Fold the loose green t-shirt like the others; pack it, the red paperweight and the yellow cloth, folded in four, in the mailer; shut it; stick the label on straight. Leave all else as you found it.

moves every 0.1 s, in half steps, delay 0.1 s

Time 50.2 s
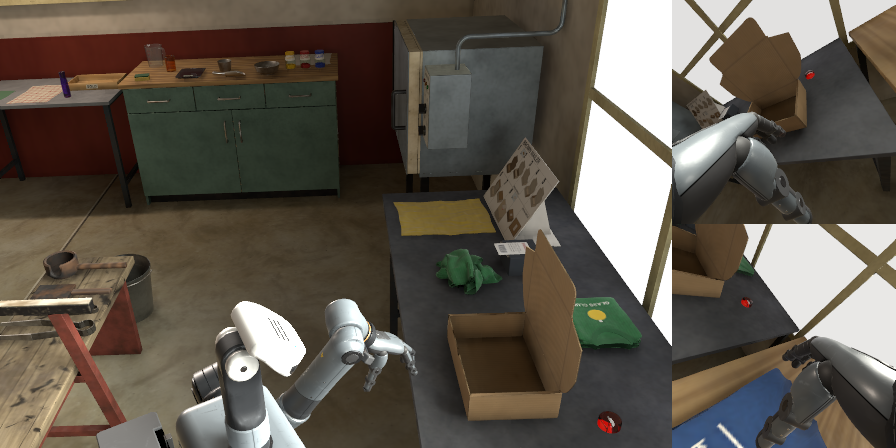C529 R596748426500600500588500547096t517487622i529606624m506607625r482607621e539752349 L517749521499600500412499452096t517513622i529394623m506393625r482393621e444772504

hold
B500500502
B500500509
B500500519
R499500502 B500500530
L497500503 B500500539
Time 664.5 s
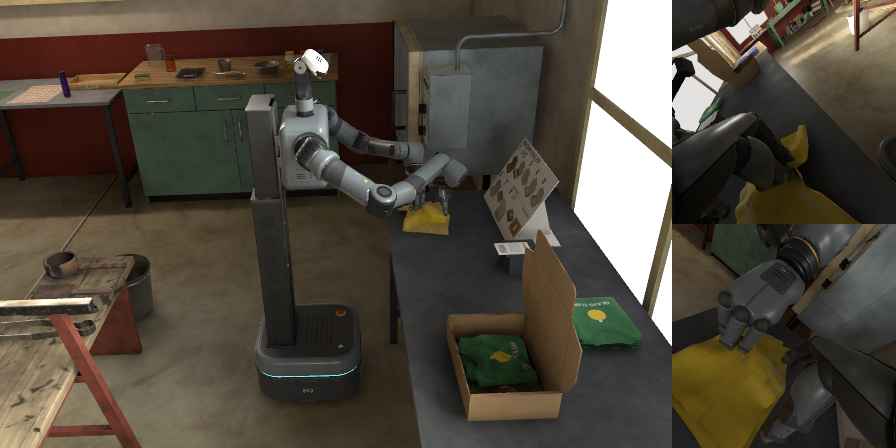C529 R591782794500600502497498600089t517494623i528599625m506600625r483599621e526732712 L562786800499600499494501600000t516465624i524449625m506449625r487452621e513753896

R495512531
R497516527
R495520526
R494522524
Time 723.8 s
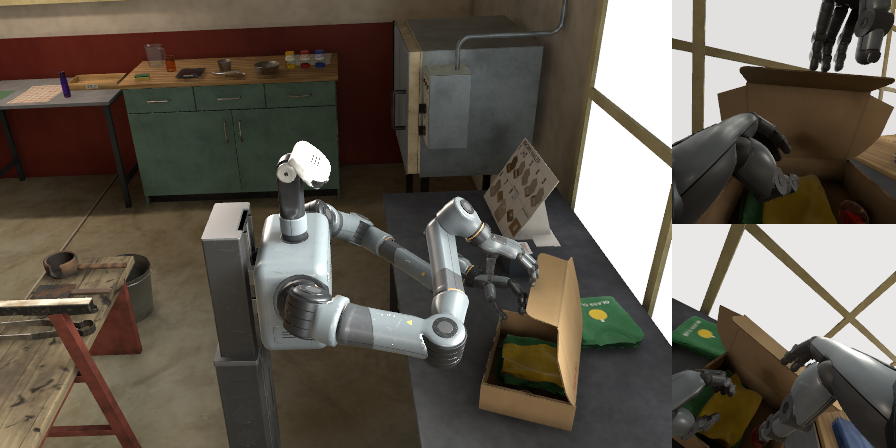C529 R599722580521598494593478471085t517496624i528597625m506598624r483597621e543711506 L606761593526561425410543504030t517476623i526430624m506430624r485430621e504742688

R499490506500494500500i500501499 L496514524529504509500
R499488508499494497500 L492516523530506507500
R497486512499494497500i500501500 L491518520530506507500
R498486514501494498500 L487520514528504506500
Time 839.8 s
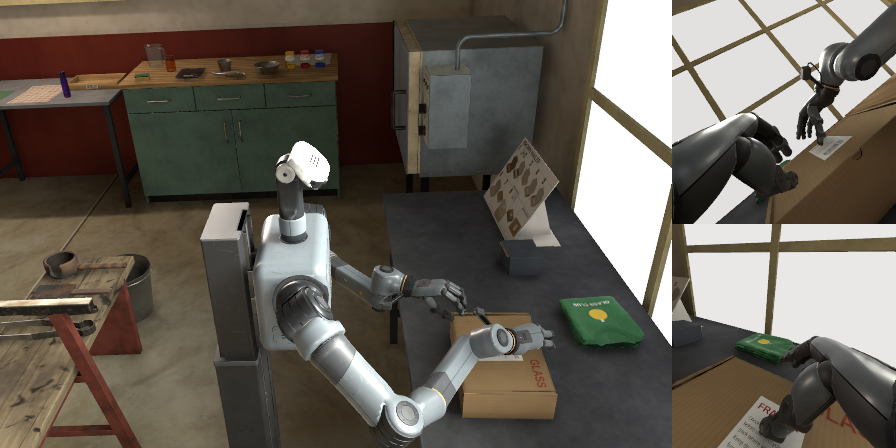C529 R611774577516581556596473511090t519500623i529604624m506607625r482607621e518743481 L570768603567571475434571524022t517473624i525434625m506434624r486434621e462757685

R490506502499502497500
R481504503500502496500
R477506503499502493500
R478508501t498492499
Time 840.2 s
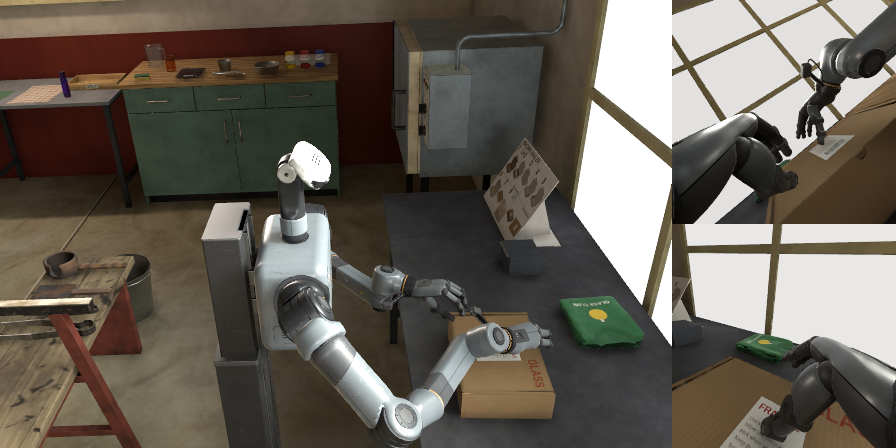C529 R608773577519581555595471510090t517499623i529604624m506607625r482607621e515745480 L570768603566571475434571524022t517473624i525434625m506434624r486434621e462757685

R487516501499502497500t499493499
R494520499
R497522501
R498520504
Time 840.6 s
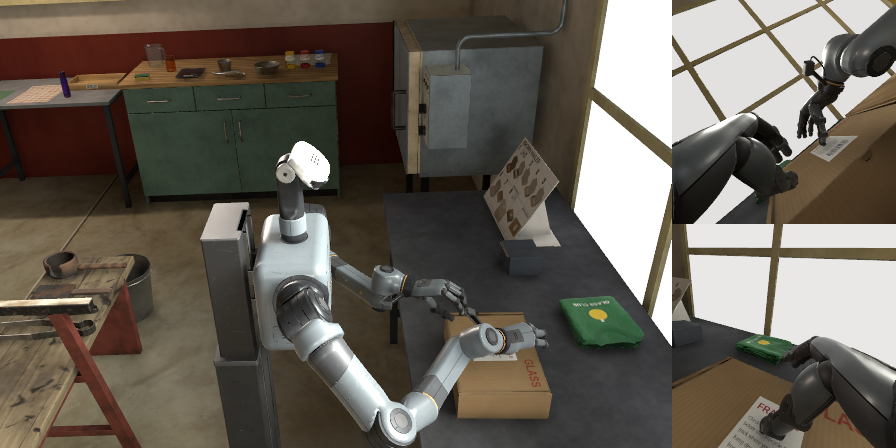C529 R607773577520581555595470509088t519501624i529604624m506607625r482607621e514747480 L570768603567571475434571524022t517473624i525434625m506434624r486434621e462757685

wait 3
R498514504
R496510505
R489506506
R481504504
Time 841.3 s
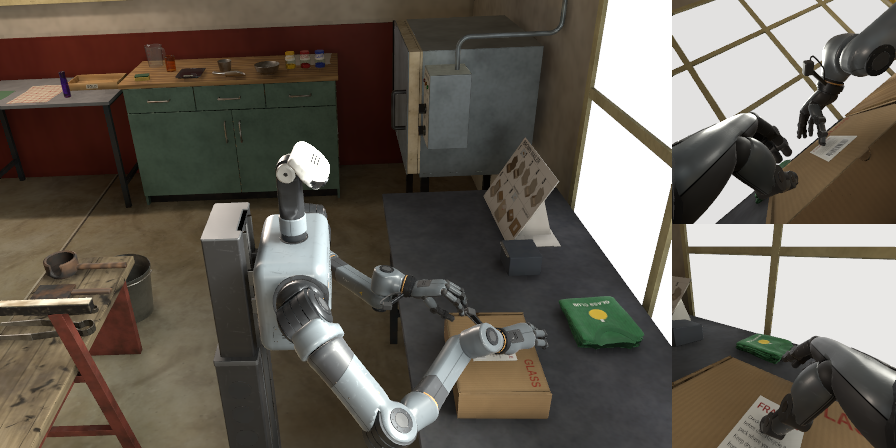C529 R607773577520582554595471510088t518501624i529604624m506607624r482607621e514747480 L570768603566571475434571524022t517473624i525434625m506434624r486434621e462757685

R479506504
R479510502
R487516501
R496520500
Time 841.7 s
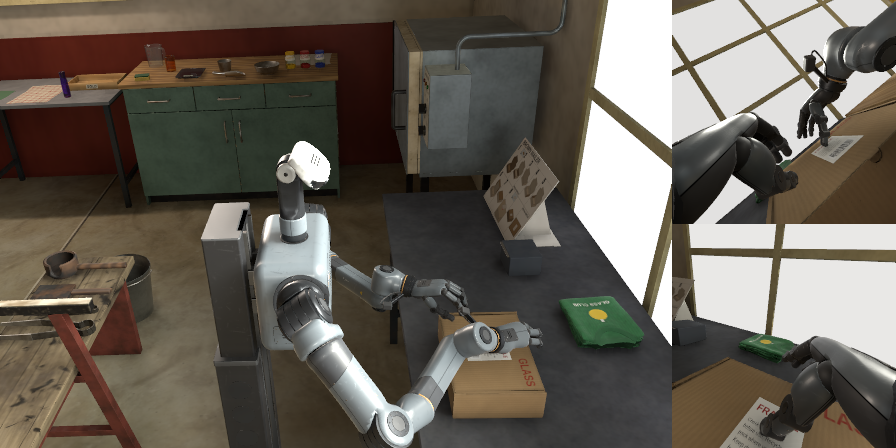C529 R603773578520581555595470510090t518500624i529604624m506607625r482607621e512748479 L570768603566571475434571524022t517473624i525434625m506434624r486434621e462757685

R497520501
hold
hold
hold
Rt496491498
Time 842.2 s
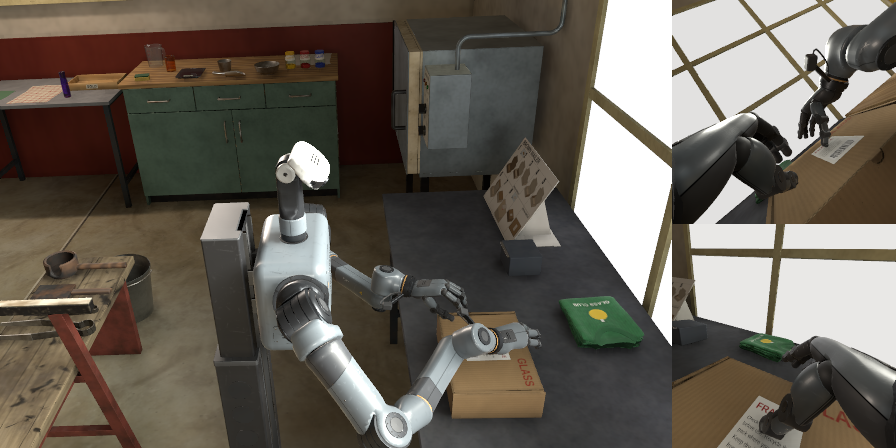C529 R602773577520581555595470510088t520501624i529604624m506607625r482607621e511748479 L570768603566571475434571524022t517473624i525434625m506434624r486434621e462757685

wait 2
R501512503499502497500
R499508502t495491498
R493504501t495491499
R484504502
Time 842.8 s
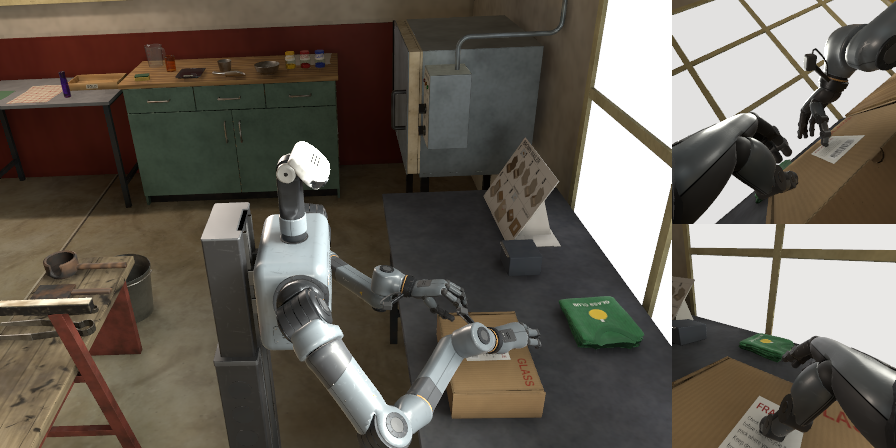C529 R602773578520582554595470509089t519501623i529604624m506607625r482607621e511748479 L570768603566571475434571524022t517473624i525434625m506434624r486434621e462757685

R479506502e490504493
R480510500e489504495
R487516501
R496522500t498494498
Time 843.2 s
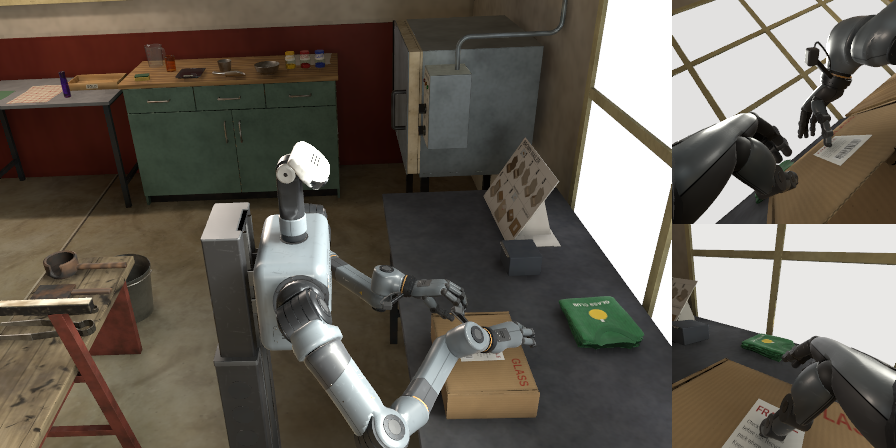C529 R599773578521581554595470509091t518498624i529604624m506607625r482607621e510748478 L570768603567571475434571524022t517473624i525434625m506434624r486434621e462757685

hold
hold
hold
Rt496493499
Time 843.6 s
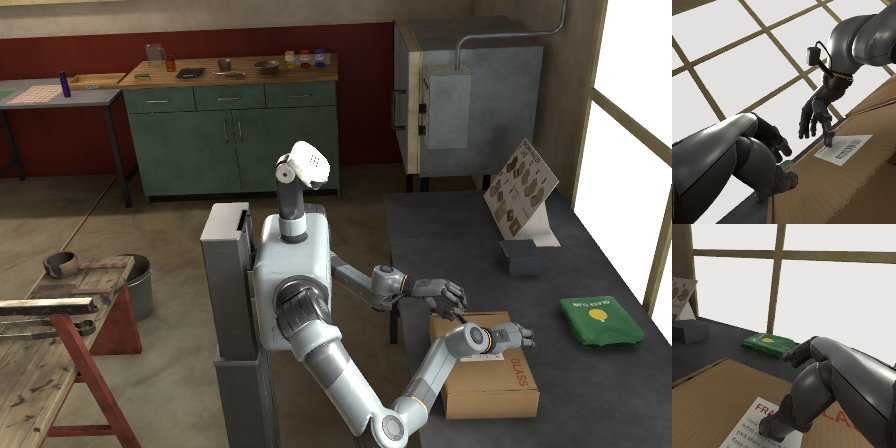C529 R598773578520581555595470509090t519499623i529604624m506607624r482607621e509748477 L570768603567571475434571524022t517473624i525434625m506434624r486434621e462757685

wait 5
Rt495493498
hold
R504516502
R506516501
R509516500t495494499
R512516499
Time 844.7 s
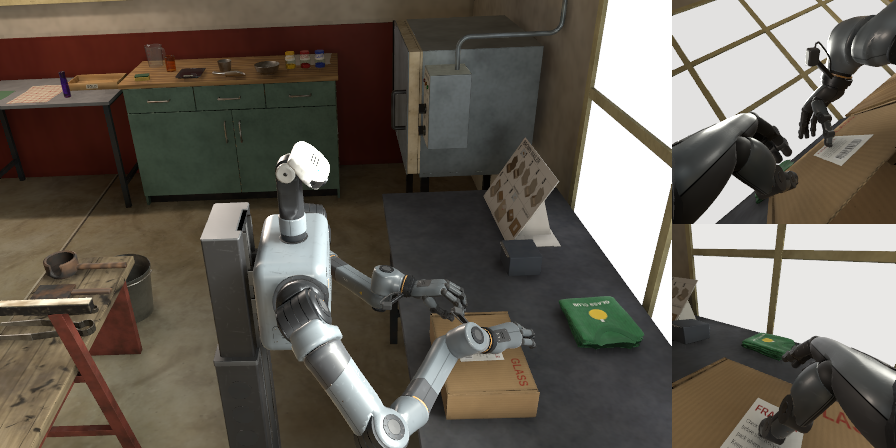C529 R599773578520581554595470509093t519497623i529604624m506607625r482607621e510748478 L570768603567571475434571524022t517473624i525434625m506434624r486434621e462757685

R514516498499500497500
R517516497
R521516496t493499499
R522516495
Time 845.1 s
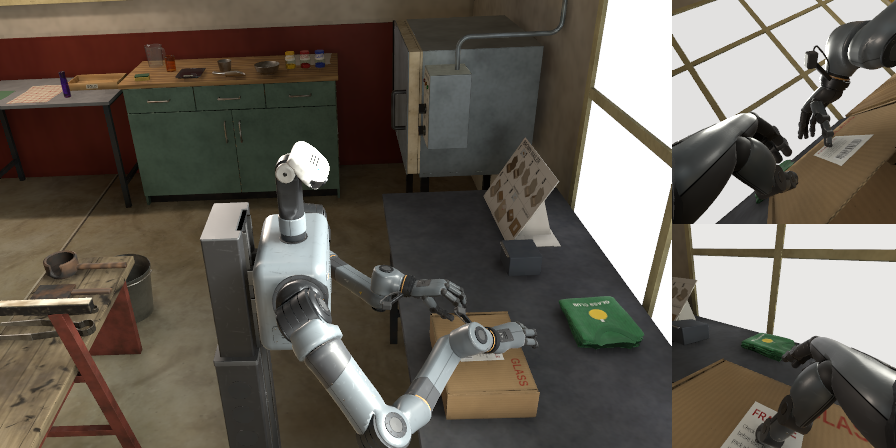C529 R601773578519581555595471510096t520491622i529604624m506607625r482607621e511747478 L570768603567570475434571524022t517473624i525434625m506434624r486434621e462757685

R522516495t492503500
R526516492t491505500
R525516494t490504500
R527516494
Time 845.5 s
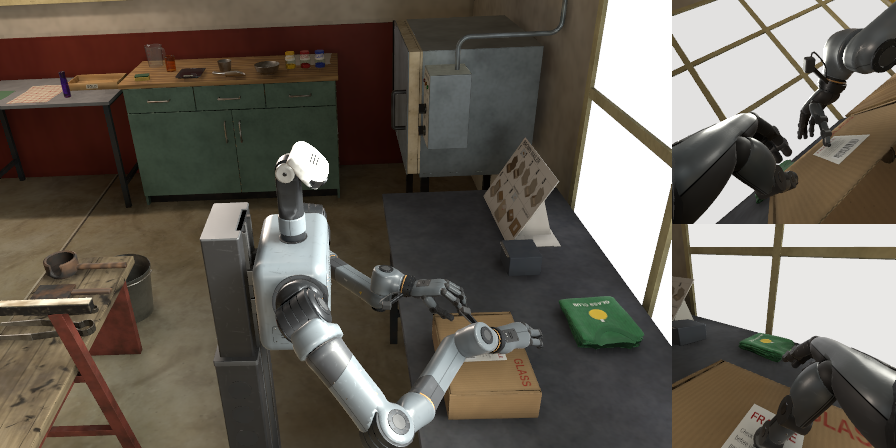C529 R604773577519582555595471510096t520489621i529604624m506607625r482607621e513746479 L570768603567570475434571524022t517473624i525434625m506434624r486434621e461757685

R524516495t490504500
R524516495t489505500
R525516494
R523516493
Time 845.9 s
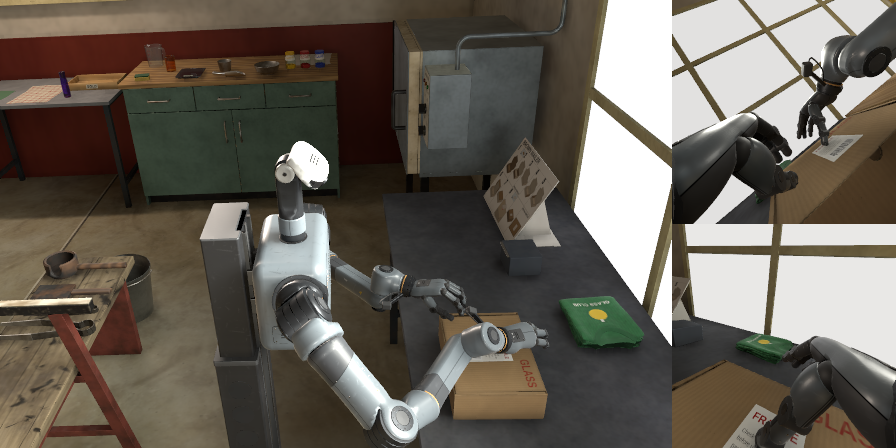C529 R608773577519582555595471509096t519489621i529604624m506607624r482607621e515745480 L570768603567570475434571524022t517473624i525434625m506434624r486434621e462757685

R518518495500500496500t490504500
R515518496
R512518497
R511516496
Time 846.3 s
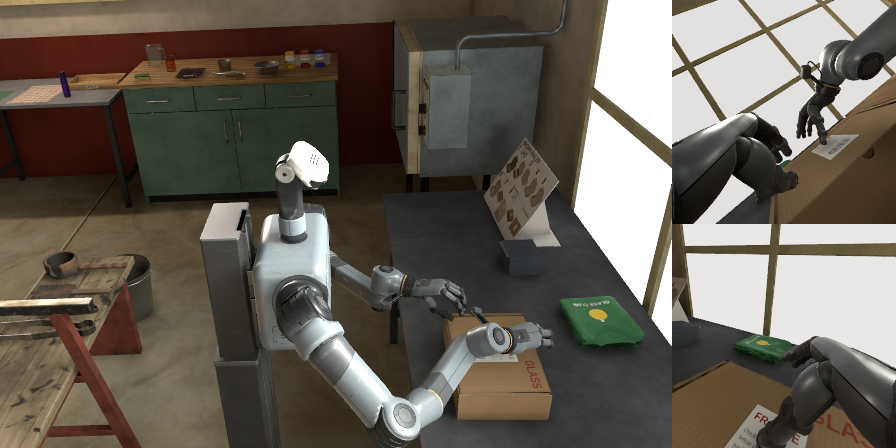C529 R610773577519581555595471509096t517489621i529604624m506607625r482607621e517745481 L570768603567570475434571524022t517473624i525434625m506434624r486434621e462757685

R509510495
R509504495
R507496494
R503492497t494503500
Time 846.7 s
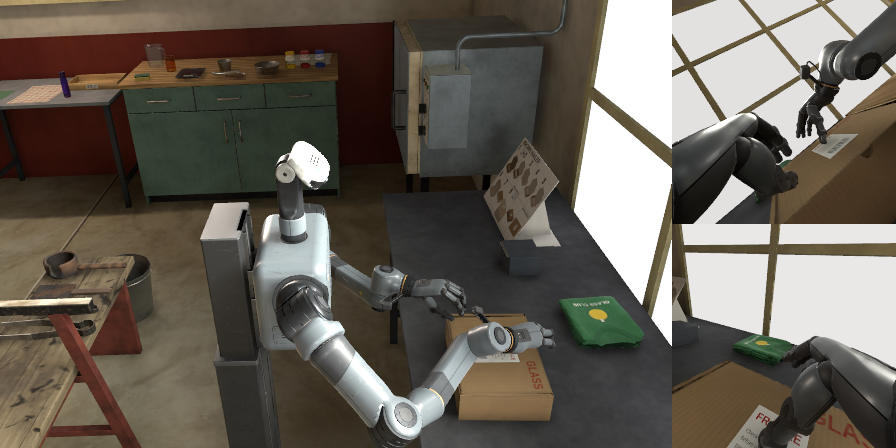C529 R611773577519582555595471509096t513491621i529604624m506607625r482607621e517744481 L570768603566571475434571524022t517473624i525434625m506434624r486434621e462757685

R501490498t497502500
R499490502t503499501
R500494500t507495501
Rt507495500
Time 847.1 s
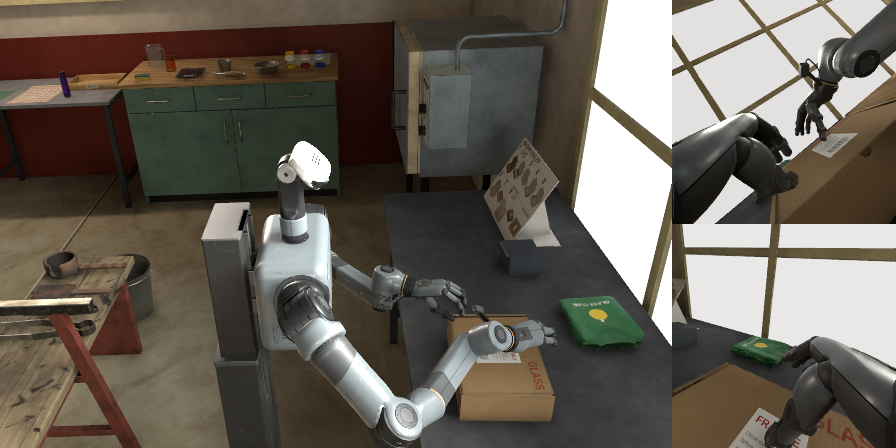C529 R612771576520581554595470509096t509493622i529604624m506607625r482607621e517744481 L570768603566571475434571524022t517473624i525434625m506434624r486434621e462757685

hold
Rt502498500
hold
hold
hold
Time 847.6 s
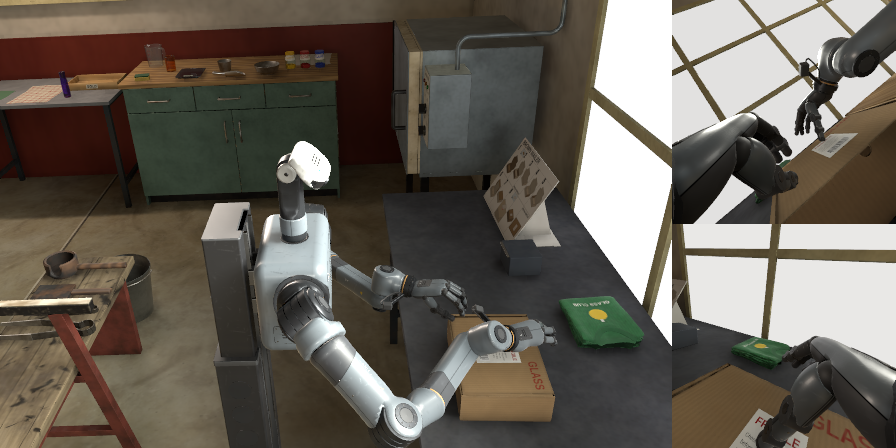C529 R612771576521581554595469509096t517487622i529604624m506607624r482607621e517744481 L570768603566571475434571524022t517473624i525434625m506434624r486434621e462757685

hold
R491496496
R480494491
R476496494
R479502497e490500489
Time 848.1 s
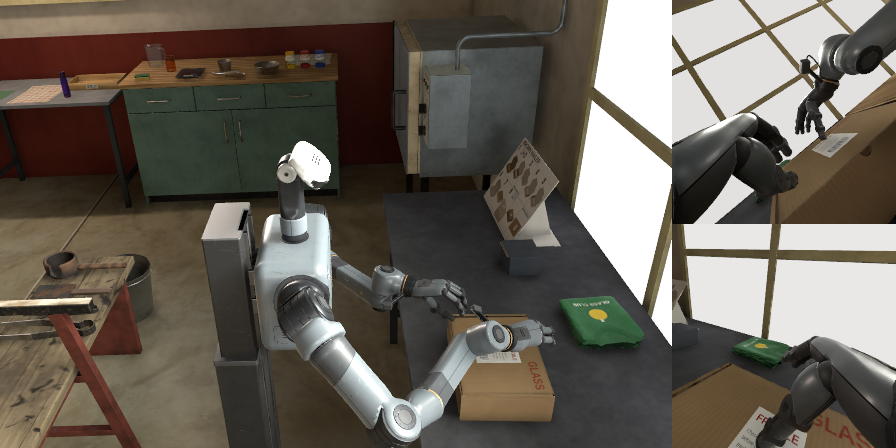C529 R609770575521581555595469509096t517487622i529604624m506607624r482607621e515744478 L570768603566571475434571524022t517473624i525434625m506434624r486434621e462757685

R487510501
R496514500
R500516500
R500514500
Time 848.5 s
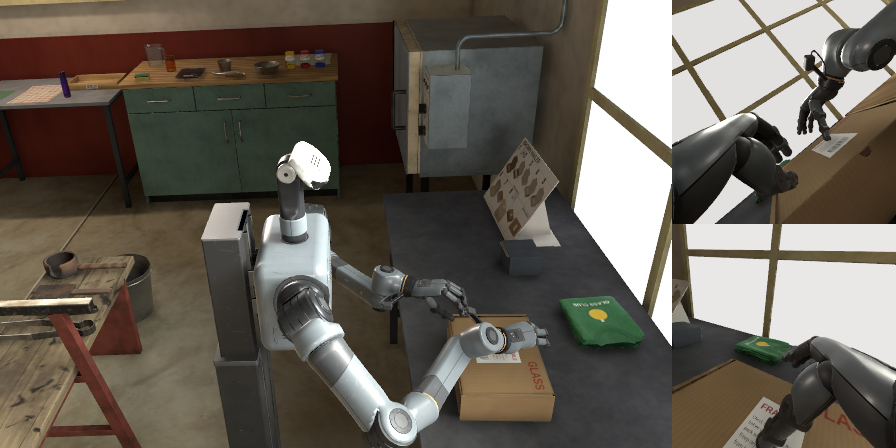C529 R607772575521581555595469509096t517487622i529604624m506607625r482607621e513745478 L570768603566571475434571524022t517473624i525434625m506434624r486434621e462757685

R500510500
hold
hold
hold
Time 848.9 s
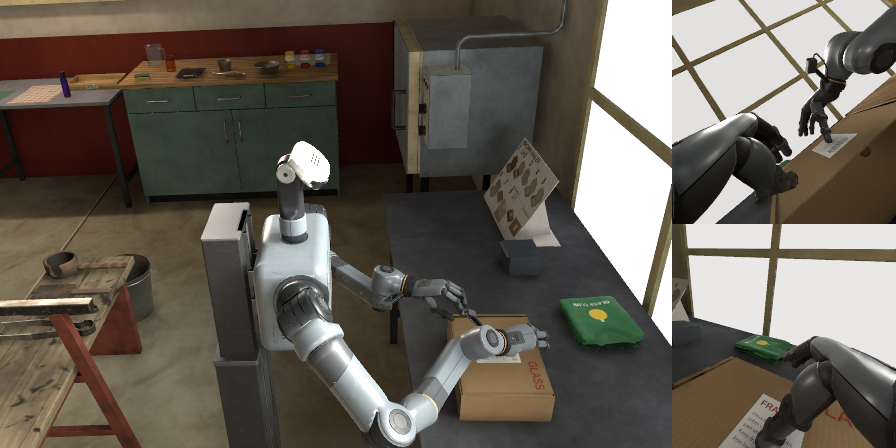C529 R607773575520581555595470510096t517487622i529604624m506607625r482607621e513745478 L570768603566571475434571524022t517473624i525434625m506434624r486434621e462757685

R499498502
R499490502
R499484502
R498484499
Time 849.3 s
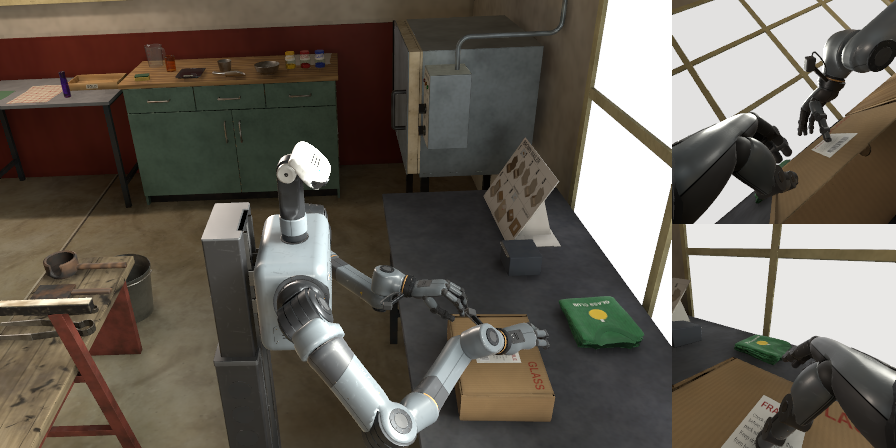C529 R607771575520581554595470509096t517487622i529604624m506607624r482607621e514745478 L570768603566571475434571524022t517473624i525434625m506434624r486434621e462758685

R491490500
R485496500
R480502500
R482504501
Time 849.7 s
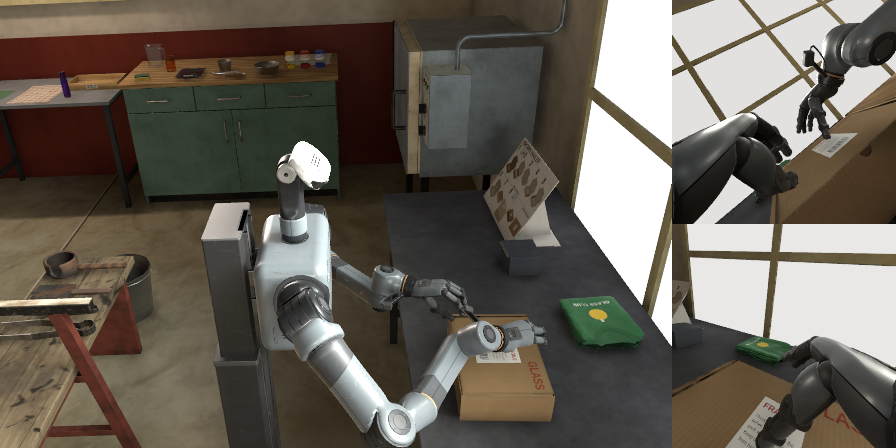C529 R605770575521581555595470509096t517487622i529604624m506607625r482607621e513745477 L570768603566571475434571524022t517473624i525434625m506434624r486434621e462757685

R488508501
R496512500
R500518500
R500518500
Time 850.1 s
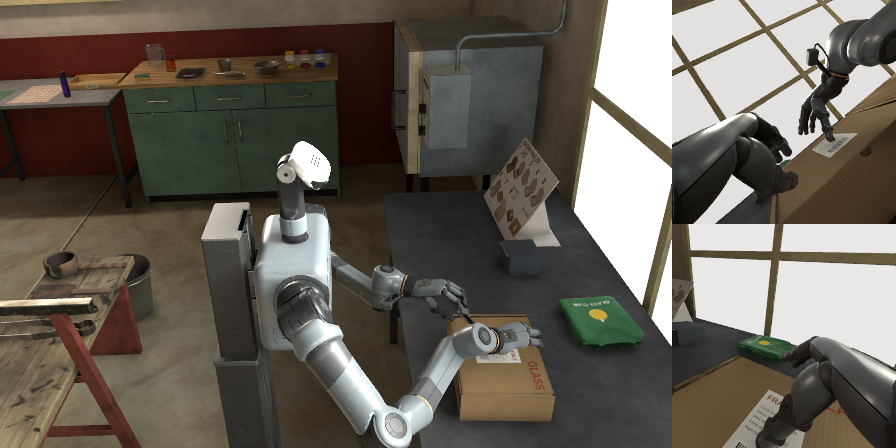C529 R603773575521581555595470509096t517487622i529604624m506607625r482607621e511747477 L570768603566571475434571524022t517473624i525434625m506434624r486434621e462757685

R500510500
hold
hold
R499498502
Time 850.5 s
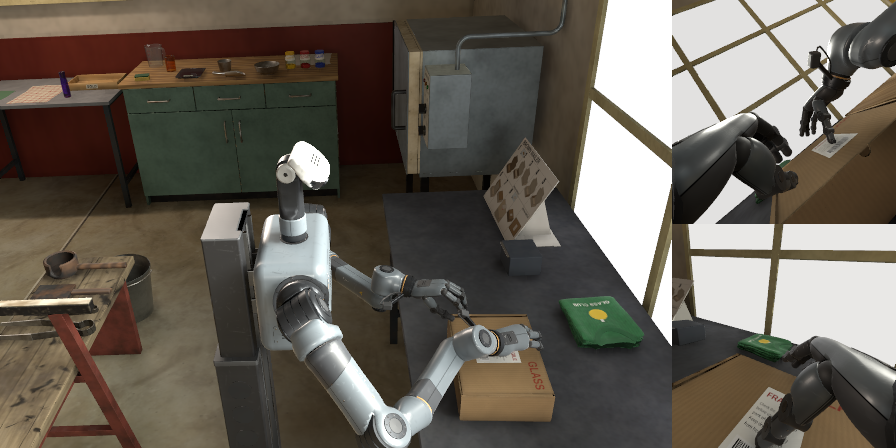C529 R603773575520581555595470509096t518487622i529604624m506607625r482607621e511747477 L570768603566571475434571524022t517473624i525434625m506434624r486434621e462757685

R499490502
R499484502
R498484499
R492490499e501490494
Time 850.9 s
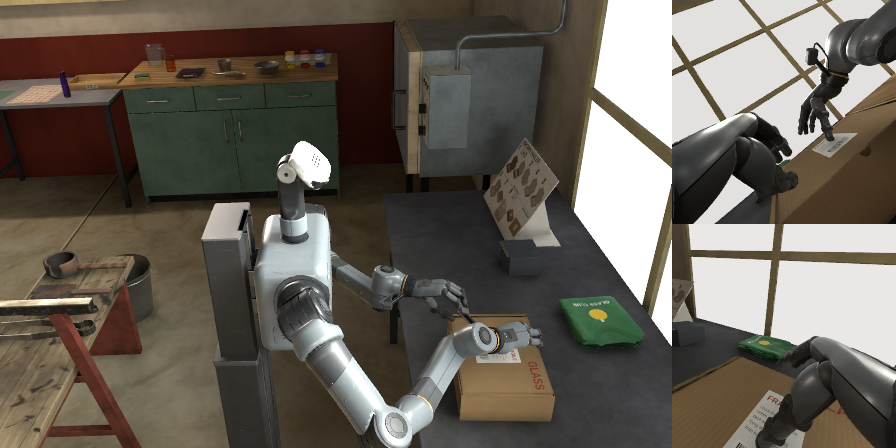C529 R603771575521581555595470509096t517487622i529604624m506607625r482607621e511746477 L570768603566571475434571524022t517473624i525434625m506434624r486434621e462758685

R487496501
R481500503
R482504501
R489508500
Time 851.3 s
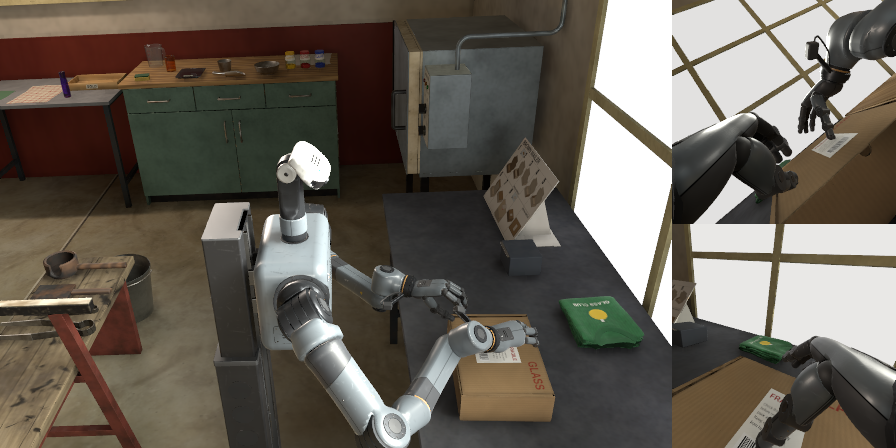C529 R600770575521581555595470509096t517487622i529604624m506607625r482607621e510746476 L570768603566571475434571524022t517473624i525434625m506434624r486434621e462757685

R497512501
R500516500
R500518500
hold
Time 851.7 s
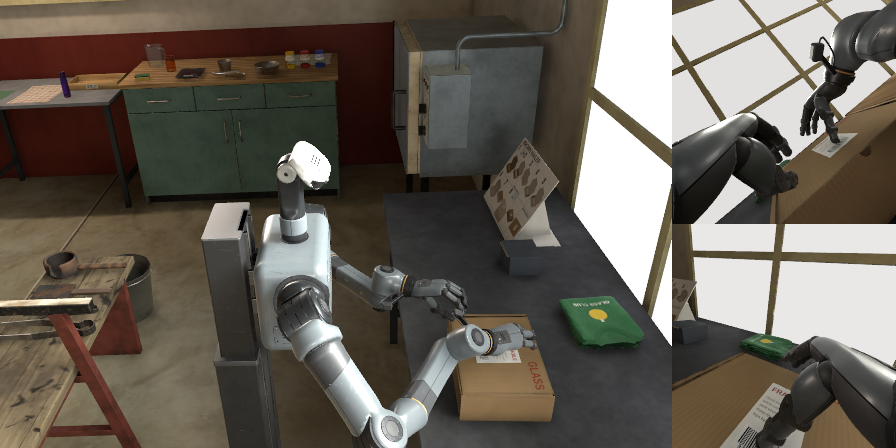C529 R599773575521581555595469509096t517487622i529604624m506607625r482607621e508747476 L570768603566571475434571524022t517473624i525434625m506434624r486434621e462757685

hold
hold
hold
hold
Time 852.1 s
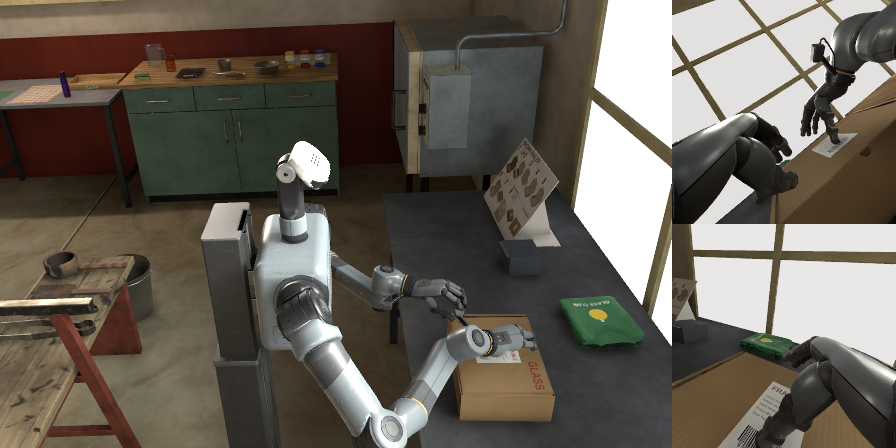C529 R599773575520581555595470510096t518488622i529604624m506607625r482607621e509747476 L570768603566571475434571524022t517473624i525434625m506434624r486434621e462757685

R499498502
R499490502
R501484503
R500484500
R492490499
